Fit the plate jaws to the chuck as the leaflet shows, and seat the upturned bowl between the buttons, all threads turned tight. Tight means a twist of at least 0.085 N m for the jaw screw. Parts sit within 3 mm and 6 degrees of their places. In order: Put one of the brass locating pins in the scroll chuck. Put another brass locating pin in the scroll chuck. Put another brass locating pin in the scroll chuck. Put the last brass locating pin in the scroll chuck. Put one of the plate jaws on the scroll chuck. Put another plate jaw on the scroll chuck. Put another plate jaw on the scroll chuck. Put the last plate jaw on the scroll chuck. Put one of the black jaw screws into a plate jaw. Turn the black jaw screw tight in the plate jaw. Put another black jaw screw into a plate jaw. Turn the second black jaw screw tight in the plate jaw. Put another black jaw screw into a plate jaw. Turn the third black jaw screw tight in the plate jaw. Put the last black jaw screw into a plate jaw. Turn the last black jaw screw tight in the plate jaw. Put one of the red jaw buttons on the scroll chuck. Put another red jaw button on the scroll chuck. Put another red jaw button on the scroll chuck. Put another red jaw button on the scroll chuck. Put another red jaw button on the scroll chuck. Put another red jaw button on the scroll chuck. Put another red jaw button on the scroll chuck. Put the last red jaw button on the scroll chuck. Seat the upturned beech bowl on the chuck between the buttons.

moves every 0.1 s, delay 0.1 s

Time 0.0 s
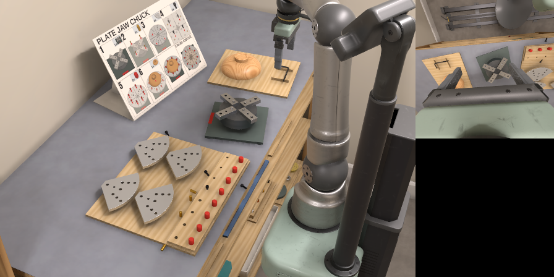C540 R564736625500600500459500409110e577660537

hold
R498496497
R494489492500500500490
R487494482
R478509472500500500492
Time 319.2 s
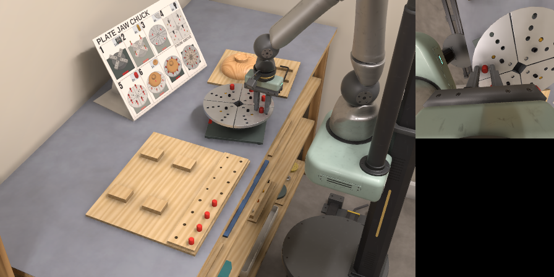C540 R548778613500600500410500544024e615658611

R498477496500499500500
R492477481500497500500
R484485465500495500500
R480497456500493499500
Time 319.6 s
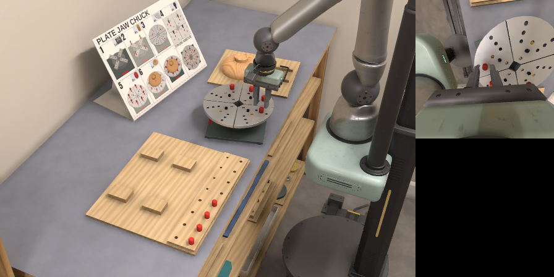C540 R546770609500600500409500542024e619658611

R480505453500493500500
R479509452500493500500
R479509451500493500503
R479509451499493500500
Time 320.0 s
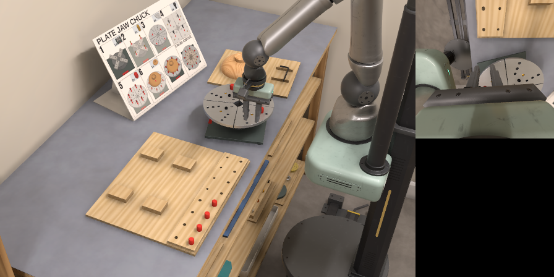C540 R537771589500600500405500532024e608659607

R479509452499493500500
R479509452500493501500
R479510452500493501500
R479509452499493500500
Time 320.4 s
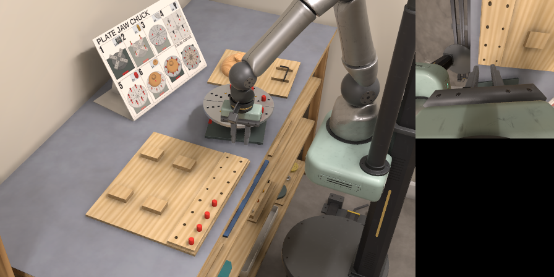C540 R527775565500600501402500520027e589665598

R479509452499493500500
R479509451500493501500
R479509452500493501500
R479510453499493500500
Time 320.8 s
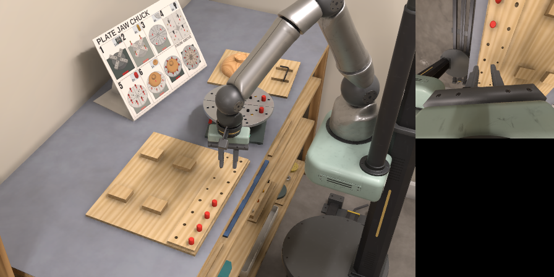C540 R518779546500600501401500511027e579671591

R481512457499494500500
R487517470500496501500
R494519485500498501500
R498512495
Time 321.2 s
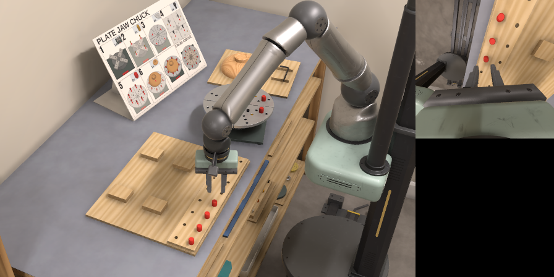C540 R511785528500600501400500502027e569680580

R499504500
hold
hold
hold
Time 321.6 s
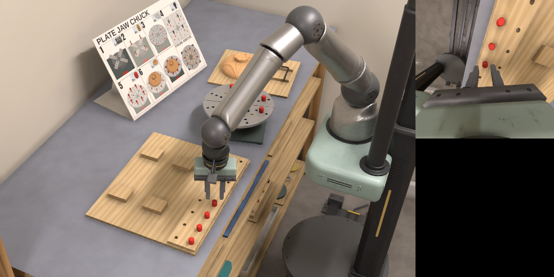C540 R510788527500600500400500502027e567682579

R500507501500499500500
R499514502
R499516501
R500513501
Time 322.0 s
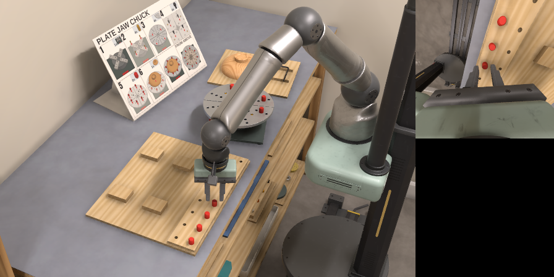C540 R510791527500600500400500501027e566683578

R500507500
R500502500
hold
R500500500500500500473
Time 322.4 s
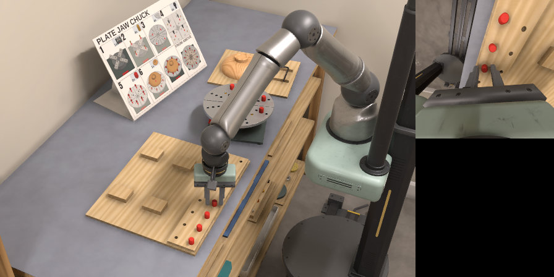C540 R510795528500600500400500501027e565684578

hold
hold
hold
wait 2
R500488501
